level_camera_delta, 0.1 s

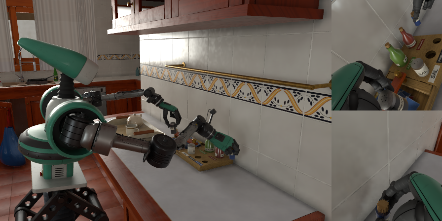R 313 495 1231, 45 79 42, 71 -4 -70, 19, tips 15 28 124, 24 62 125, 7 62 125, -10 42 56, -22 42 51. L 37 435 1473, 15 99 -4, -97 16 17, 24, tips 15 -26 125, 24 -64 125, 6 -64 125, -10 -43 56, -22 -42 51. Base. Camera 591, 0 23 97, 100 1 0

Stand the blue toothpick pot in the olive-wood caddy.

R464488503500481501485t501512496i499493498m500494498r500500500l500500500 L500500500500500500485t502479494i498512497m501509497r500501500l500500500 B500500500
